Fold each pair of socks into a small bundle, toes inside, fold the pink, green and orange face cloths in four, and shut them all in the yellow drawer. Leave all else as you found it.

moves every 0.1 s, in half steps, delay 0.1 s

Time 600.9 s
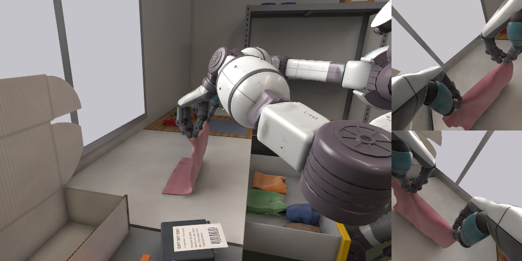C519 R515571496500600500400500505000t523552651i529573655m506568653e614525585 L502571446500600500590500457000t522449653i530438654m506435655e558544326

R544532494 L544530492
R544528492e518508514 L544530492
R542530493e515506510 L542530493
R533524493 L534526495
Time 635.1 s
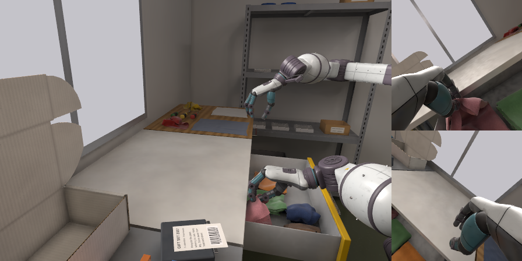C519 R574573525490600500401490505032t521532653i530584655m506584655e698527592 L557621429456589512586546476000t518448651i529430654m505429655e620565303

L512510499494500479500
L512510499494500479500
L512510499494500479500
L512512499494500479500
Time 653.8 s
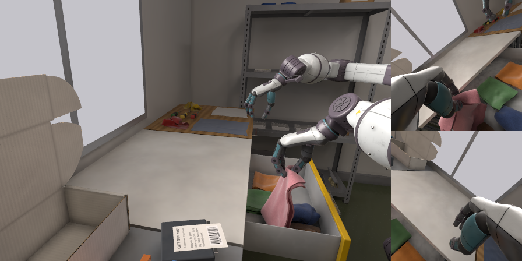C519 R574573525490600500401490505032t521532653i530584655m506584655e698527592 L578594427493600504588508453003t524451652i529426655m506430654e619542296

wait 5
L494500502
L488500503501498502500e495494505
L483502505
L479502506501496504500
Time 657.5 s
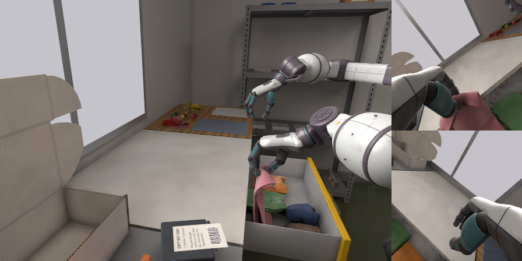C519 R574573525490600500401490505032t521532653i530584655m506584655e698527592 L558599433472595511589530465003t524451652i529426655m506430655e615550303

L494530502507492517500
L494528500505494517500
L496528499505494517500e508526498
L498528499504494515500t501477491
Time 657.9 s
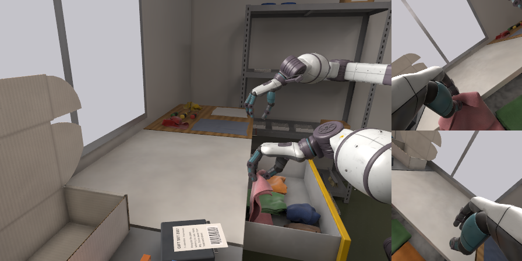C519 R574573525490600500401490505032t521532653i530584655m506584655e698527592 L556605433461591513586541471003t523451652i529426655m506430655e616556303

L499528498506496513500
L499528498504496514500
L499522496503496512500
L499516498503496510500
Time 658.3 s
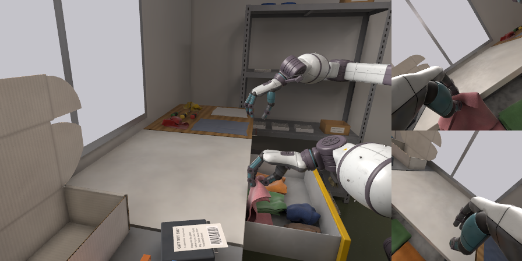C519 R574573525490600500401490505032t521532653i530584655m506584655e698527592 L556609433454587514583548474003t523451652i529426655m506429655e618562303

L499508498
hold
hold
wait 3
L500506500501500502500
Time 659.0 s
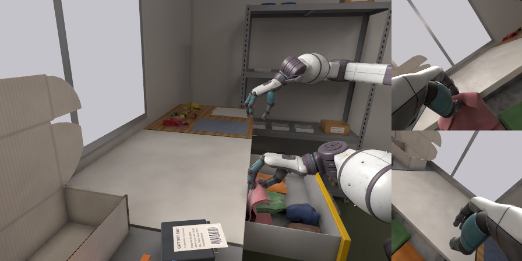C519 R574573525490600500401490505032t521532653i530584655m506584655e698527592 L556610433452587514583550475003t523451652i529426655m506429655e619563303

L500512500502500506500
L500520500502498508500
L498526501503498510500
L500530500502498508500e505518503
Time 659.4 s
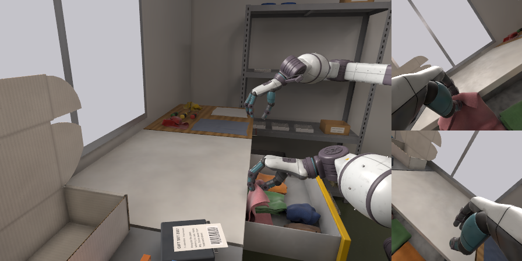C519 R574573525490600500401490505032t521532653i530584655m506584655e698527592 L555614433449584515581554476003t523451652i529426655m506429655e620566304

L501528502502498508500
L501526502
L501528502
L500526500500498500500
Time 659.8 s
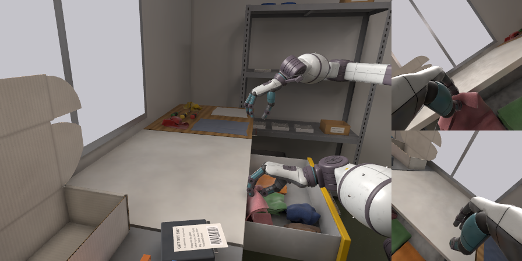C519 R574573525490600500401490505032t521532653i530584655m506584655e698527592 L555619433446583515579556477003t523450652i529426655m506429655e621570305

L502526499499498498500
L502526499499498496500
L502524499498500492500e496500507
L502528499497500490500e493496506
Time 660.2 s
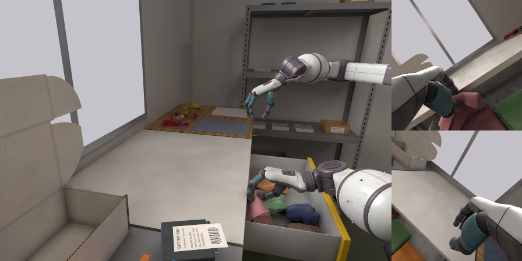C519 R574573525490600500401490505032t521532653i530584655m506584655e698527592 L556623433447584514581554478003t523451652i529426655m506429655e621571306

L500534500497500488500
L498532501496500485500
L501526502495500483500
L501518502498500484500
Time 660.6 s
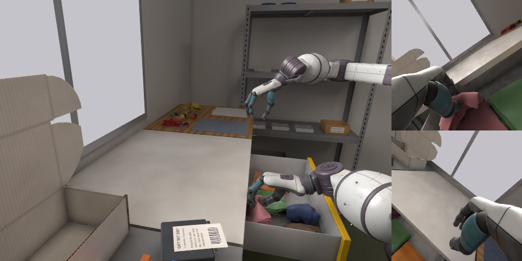C519 R574573525490600500401490505032t521532653i530584655m506584655e698527592 L557629433455588512585547477003t523451652i529426655m506430655e620571307

L500514500498500486500i500521492
L498508501
hold
hold
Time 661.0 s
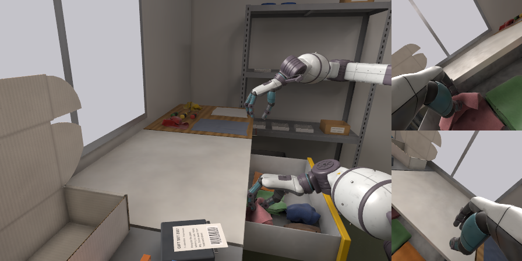C519 R574573525490600500401490505032t521532653i530584655m506584655e698527592 L558631433459591511588542477003t523451652i529426655m506430655e619571307

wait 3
L499504498498500494500
L503506497497500490500
L508506498496502486500m500509495
L512508497496502485500
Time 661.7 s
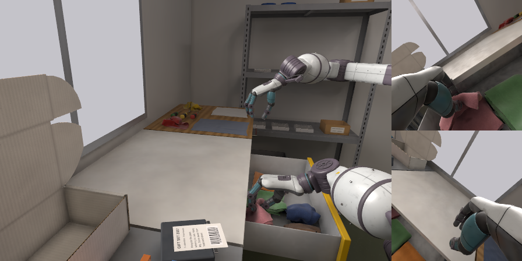C519 R574573525490600500401490505032t521532653i530584655m506584655e698527592 L559632432465593510590537475003t523451652i529426655m506430654e619570307

L510506497496500485500
L509506495496500485500e490482503
L508506498495500483500
L505508497495500481500
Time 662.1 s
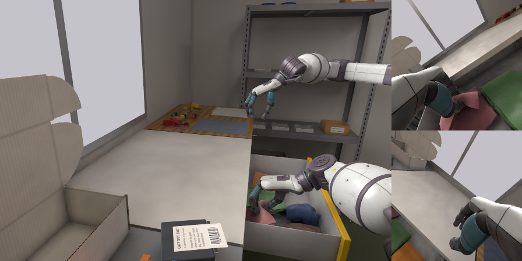C519 R574573525490600500401490505032t521532653i530584655m506584655e698527592 L561633431474596507593528475003t523452652i529427655m505430654e617567307

L504508499495500481500m501508496
L504508499495500481500
L502506499496500485500
L500504500497500488500
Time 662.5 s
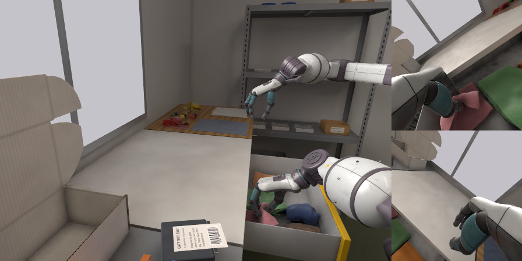C519 R574573525490600500401490505032t521532653i530584655m506584655e698527592 L562635431486599504595514474003t523452653i529427655m506431654e615565309

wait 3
Lt502475490
hold
L500498500501500504500
L498496501502500508500
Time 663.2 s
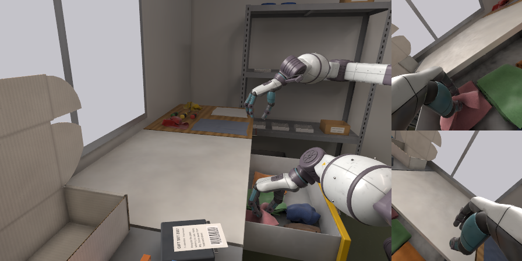C519 R574573525490600500401490505032t521532653i530584655m506584655e698527592 L562635431488599504596512474003t523452653i529427655m506431654e615565309

L496492499504500514500
L496488499505500519500
L496486501506500521500e508506492
L497486503506500521500
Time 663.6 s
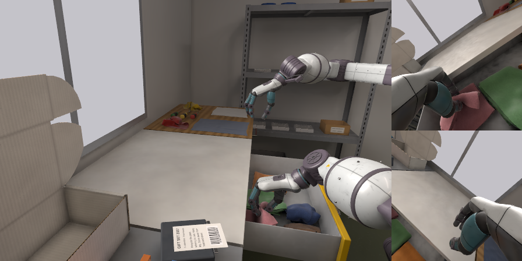C519 R574573525490600500401490505032t521532653i530584655m506584655e698527592 L561633431478597506594523474003t523452653i529427655m506431654e617567307

L495486503506500521500
L494488502506500521500
L494484502506500521500
L492482502504500524500m501509496
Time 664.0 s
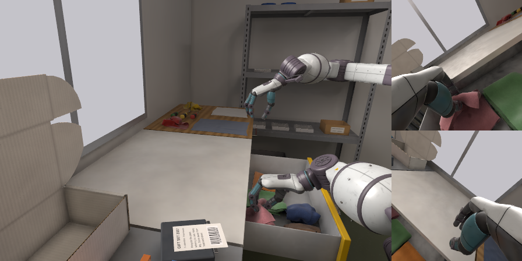C519 R574573525490600500401490505032t521532653i530584655m506584655e698527592 L559630432464593510590537476003t523451652i529426655m506430654e619569306

L492480502506500523500
L492480502506500523500
L496488499505500517500i500521492e507506496
hold
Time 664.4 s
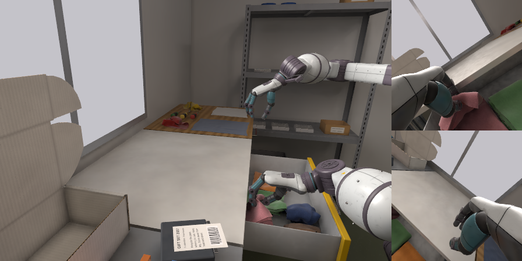C519 R574573525490600500401490505032t521532653i530584655m506584655e698527592 L557626432451586514583551477003t523451652i529426655m506430655e621571305

L499510498
L502520499
L504528499499500498500
L504526499499500496500
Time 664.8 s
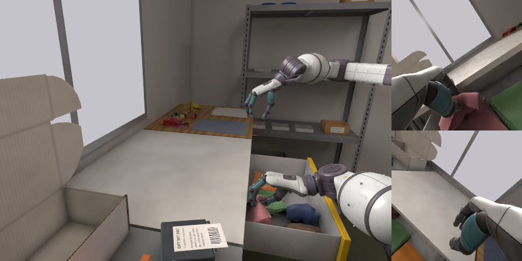C519 R574573525490600500401490505032t521532653i530584655m506584655e698527592 L557629432450585514582552477003t523451652i529426656m506430655e622573305

L504526499498500492500
L504522501497500488500
L502516501497500488500
L501510502497500490500e491490505
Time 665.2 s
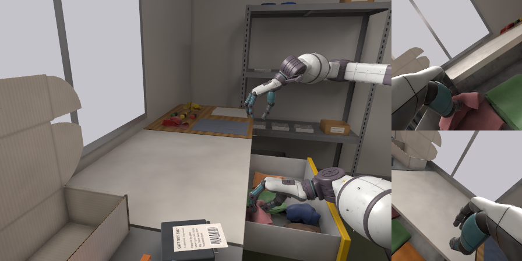C519 R574573525490600500401490505032t521532653i530584655m506584655e698527592 L558633432455588512585547476003t523451652i529426656m506430655e621573306

L500506500498500494500
L500502500499500496500
hold
hold
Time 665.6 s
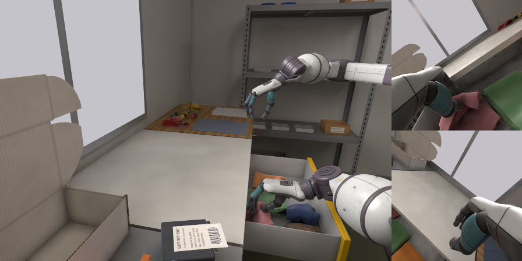C519 R574573525490600500401490505032t521532653i530584655m506584655e698527592 L559635432458590512587543476003t523451652i529426656m506430655e620572307

hold
L502500499499500498500t501478491i500520492m500509496
L504500499498500494500t500487495i500514495m500505497
L506498498498500492500t498502500i500503498m500497499
L508498498498500492500t498504501i500502499m500498500
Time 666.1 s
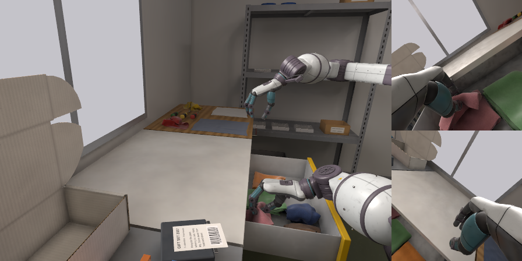C519 R574573525490600500401490505032t521532653i530584655m506584655e698527592 L559635432460591511588541476004t523452653i530426655m505430655e620571307

L508498498497500490500t498508501i500499499m500495500
L508498498497500488500t498505500i500500499m501497500
L508498498497500488500t499507500i500496500m501495500
L510498497497500488500t499502500i500499500m500499500
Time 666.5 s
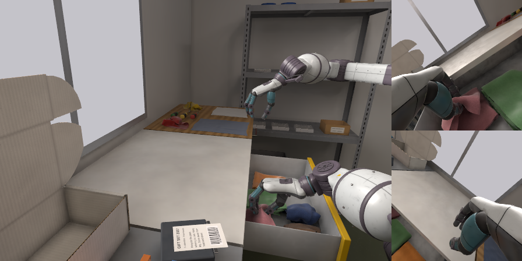C519 R574573525490600500401490505032t521532653i530584655m506584655e698527592 L561634431467594509591534475016t521461653i530425654m506424654e619570306

L508498498497500490500t500503500i500496500m500497500
L508498498497500490500t501500500i500498500m500499500
L510500497497500488500t501504500i500495500m500495500
L508498498497500488500t500501500i500499500m500498500
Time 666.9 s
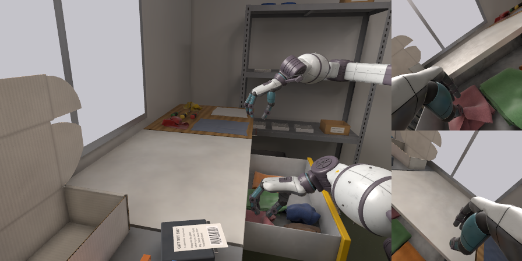C519 R574573525490600500401490505032t521532653i530584655m506584655e698527592 L563634431473596508593528475020t521463653i530422654m506422654e619568306

L508498498497500488500t500504500i500496500m500496500e490484503
L508496498497500490500t500506500i500494500m500494500
L510490497498500492500t500509500i500490500m500491500
L514484496t500507500m500493500
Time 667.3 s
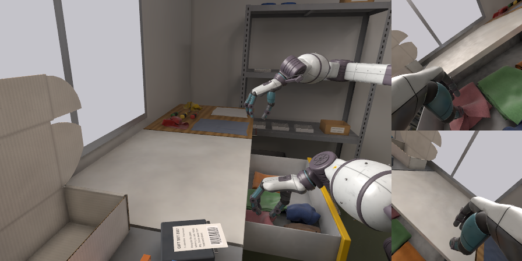C519 R574573525490600500401490505032t521532653i530584655m506584655e698527592 L565634430480598506594521474032t521468653i530416654m506415654e617565307

L515470496
L519456495t500502500
L519444495e499474490
L520438497e497470488
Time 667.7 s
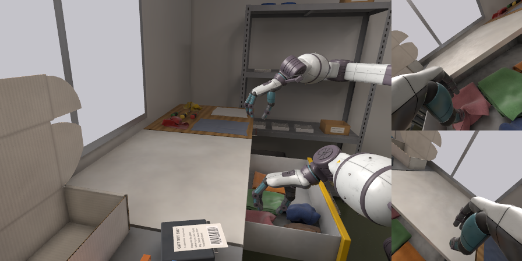C519 R574573525490600500401490505032t521532653i530584655m506584655e698527592 L568627429481598505595520474043t521474653i530410654m506410654e618562304

L516438498e495470491
L516444498e496476493
L507464496
hold
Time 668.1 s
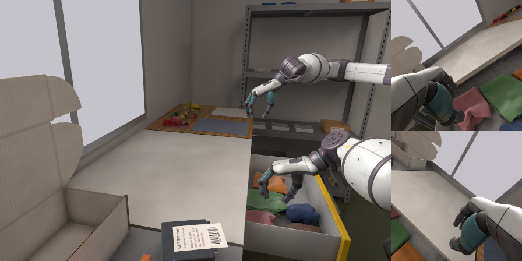C519 R574573525490600500401490505032t521532653i530584655m506584655e698527592 L572615429481598506594520474044t521474653i530410654m506410654e617557303

L500498500
hold
hold
L500502500500508500500m500499500
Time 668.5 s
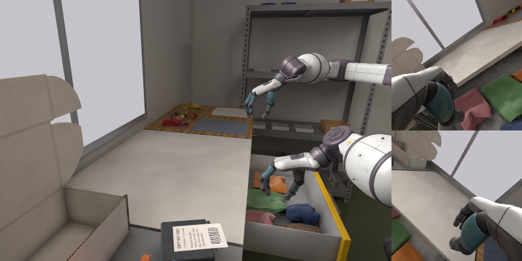C519 R574573525490600500401490505032t521532653i530584655m506584655e698527592 L572614429481598505595520474044t521474653i530410654m506410654e617557303

L498502499499518498500t500501500i500499500
L498502499499528496500m500499500
L498502499499536496500t500502500i500499500m500499500
L498506499498540494500i500499500m500498500e515466471
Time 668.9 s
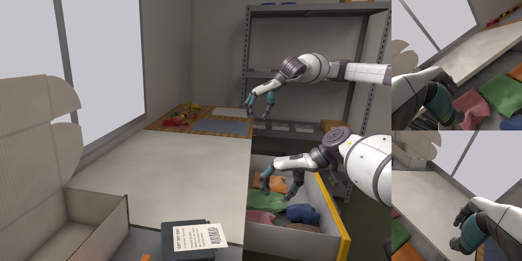C519 R574573525490600500401490505032t521532653i530584655m506584655e698527592 L572615429483598507590518461045t521475653i530409654m506409655e619555299

L496506499498540494500i500499500m500499500
L496506499498540494500t500502500i500498500m500498500
L496508499499540496500m500499500
L496510499499540496500t500502500i500498500m500498500
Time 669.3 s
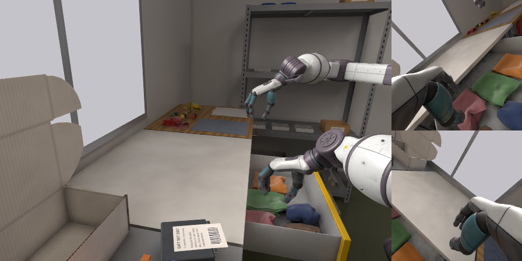C519 R574573525490600500401490505032t521532653i530584655m506584655e698527592 L571617429489599508575514435050t521477653i530407654m506407655e621549295

L496510499499540496500m500499500
L496512501497540495500t500502500i500498500m500498500
L496510501497540495500i500499500m500499500e487464506
L496514501497540497500i500499500m500499500
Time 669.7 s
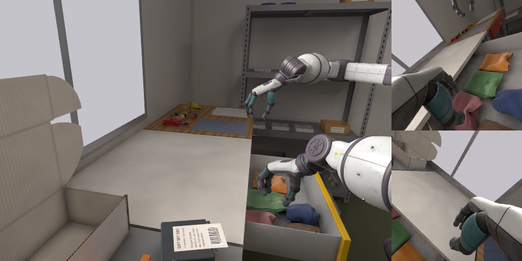C519 R574573525490600501401490505032t521532653i530584655m506584655e698527592 L571619428493599508557511419053t521478653i530405654m506405655e620544295

L496514501497540497500t501501500i500499500m500499500
L496518501497540497500t501502500i500498500
L494518502497540497500i500499500m500499500
L494524502495540497500t500502500i500499500m500498500
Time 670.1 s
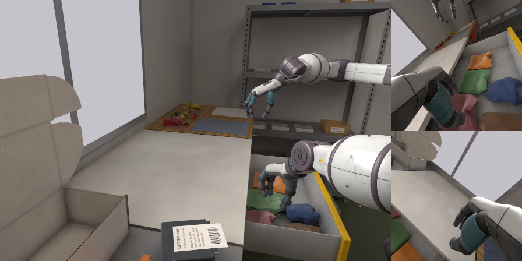C519 R574573525490600501401490505032t521532653i530584655m506584655e698527592 L570622429497600507533508406056t522480653i530404654m506404655e617540297

L497526503495540497500i500499500
L497528503493540498500t500502500i500498500e479510529
L497530503494540500500t500501500m500499500e477510531
L496532501494540500500t500502500i500498500m500499500
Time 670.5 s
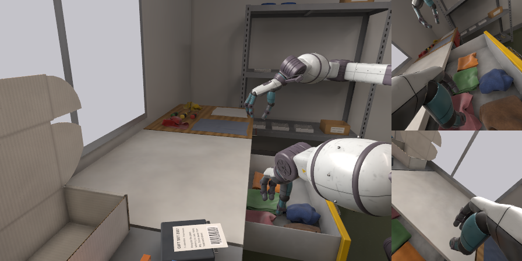C519 R574573525490600501401490505032t521532653i530584655m506584655e698527592 L569628429499600503502503400059t521482653i530402654m506402655e613542303

L498534501496538499500m500499500
L496526501496530499500m500499500
L499518502498522501500
L499508502498512501500
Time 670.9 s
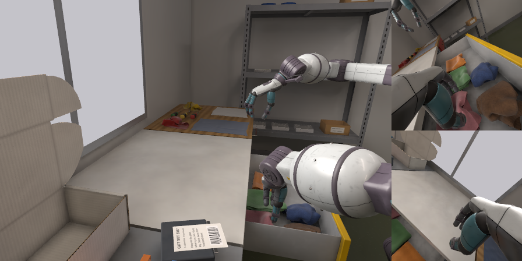C519 R574573525490600501401490505032t521532653i530584655m506584655e698527592 L569633429500600501482501402061t521483653i530401654m506401655e610546309

hold
hold
hold
L500514500
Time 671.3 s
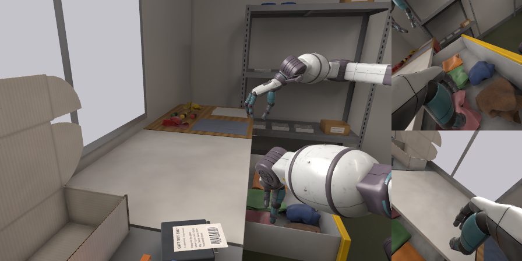C519 R574573525490600500401490505032t521532653i530584655m506584655e698527592 L569634429500600500478500402062t521483653i530401654m506401655e609547309

L499528498
L499536498e498510507
L500530500t500501500i500499500m500498500
L502526499t500502500i500498500
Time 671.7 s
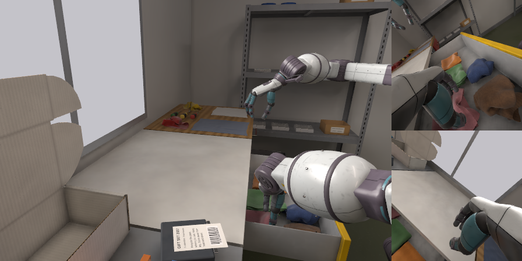C519 R574573525490600500401490505032t521532653i530584655m506584655e698527592 L569639429500600500478500402062t521483653i530401654m506401655e609549311

L502524499t500501500
L502520499t500504500i500496500m500497500
L502518499t500501500i500499500m500499500
L502514499t500504500i500496500m500496500
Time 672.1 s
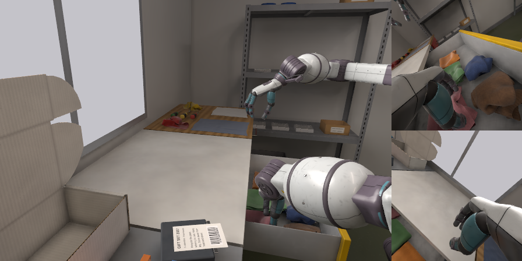C519 R574573525490600500401490505032t521532653i530584655m506584655e698527592 L570644429500600500478500402068t521486653i530398654m506398655e609551311

L502512499t500501500i500499500m500499500
L502508499t500505500i500496500m500496500
L502506499t500502500i500499500m500499500
Lt500504500i500496500m500495500
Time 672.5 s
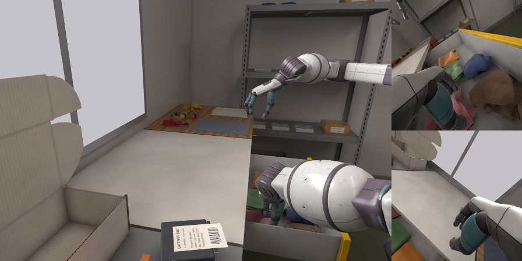C519 R574573525490600500401490505032t521532653i530584655m506584655e698527592 L570645429500600500478500402074t521489653i530395654m506395655e609552311

Lt500507500i500493500m500491500
Lm500490500
Lm500492500
hold
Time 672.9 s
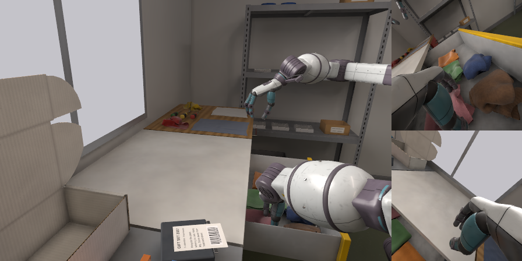C519 R574573525490600500401490505032t521532653i530584655m506584655e698527592 L570646429500600500478500402088t521496653i530388655m506386655e609552311

Lt500502500i500498500m500496499
L502500499t500503500i500497500m500495499
Lm500496500
L502500499t500505500i500496500m500495500
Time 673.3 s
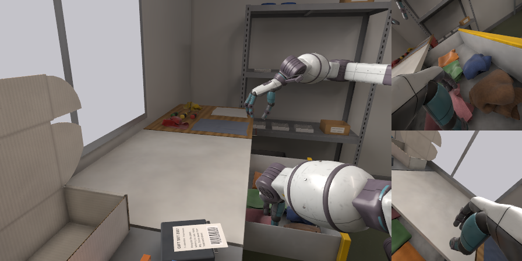C519 R574573525490600500401490505032t521532653i530584655m506584655e698527592 L570646429500600500478500402097t521500653i530384655m506380654e609552311

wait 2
Lt500502500i500497500m501497500
Lt501502500i500497500
hold
Lt500501500
Lm500500501
hold
Lm500501501
hold
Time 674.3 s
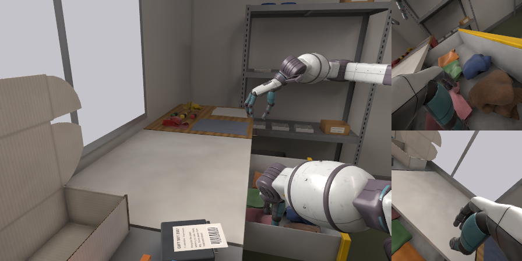C519 R574573525490600500401490505032t521532653i530584655m506584655e698527592 L570646429500600500478500402106t521505653i530380655m506377655e610552311

L500496500m499501500
L500490500m499501500
L500480500t500499500i500501500m500502499
L500472500t500497500i500502500m500500499
L500464500t500490501i500507501m500502500e498478494
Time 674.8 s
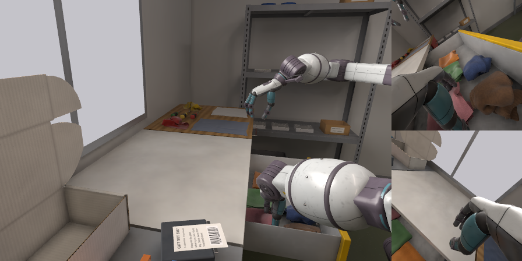C519 R574573525490600500401490505032t521532653i530584655m506584655e698527592 L570642429500600500478500402103t521504653i530381655m506379654e610551310

L500458500t500498500i500502500m500503500
L500456500t500498500i500503500m500505500
L500460500t500500499m500505500
L500472500t500496500i500503500m500501500
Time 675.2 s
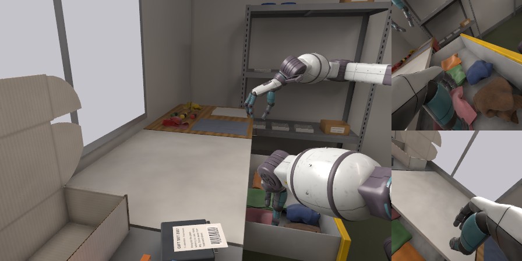C519 R574573525490600500401490505032t521532653i530584655m506584655e698527592 L570634429500600500479500402094t521499654i530385655m506384654e610546309

Lt500488500i500508500m500504500
L500498500t500499500i500501500m500501500
Lt500504500i500498500m500501500
hold
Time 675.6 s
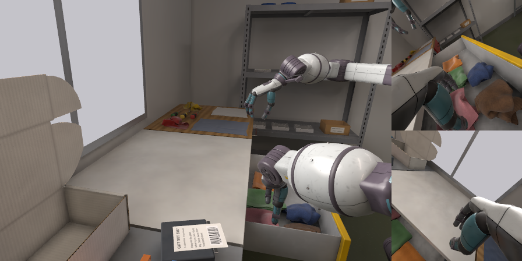C519 R574573525490600500401490505032t521532653i530584655m506584655e698527592 L570632429500600500478500402090t521497654i530387655m506386654e610546308

Lt500500499i500501500m500502500
L503504503t500498500i500501500m500501500
L504506507t500491500i500505500m500503500
L505510511t500498500i500502500
L503510512t500497500i500504500m500505500
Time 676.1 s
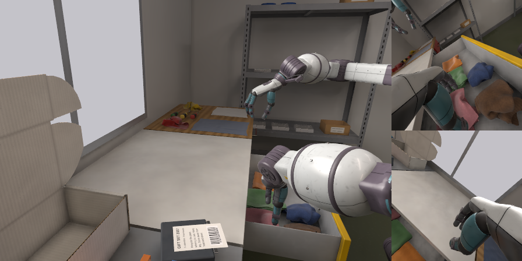C519 R574573525490600500401490505032t521532653i530584655m506584655e698527592 L571633430500600500478500402083t521492653i530390655m506388654e609546309

L505512511t500498500i500504500m500505500
L505510509t500496500m500505500
L505512509t500496500i500504500m500505500
L503512510t500496500i500504500m500505500e492496510
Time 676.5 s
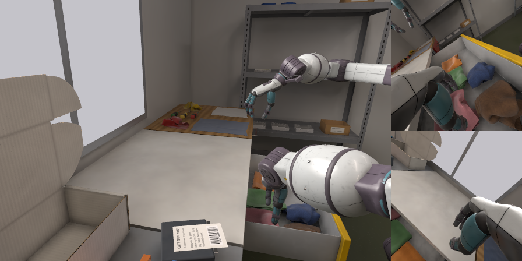C519 R574573525490600500401490505032t521532653i530584655m506584655e698527592 L572635432500600500478500402075t521490653i530394655m506394654e609548311

L503514510t500496500i500504500m500505500e493500512
L501516510t500496500i500504500m500505500
L502522508t500496500i500505500m500505500
L502524506t500496500
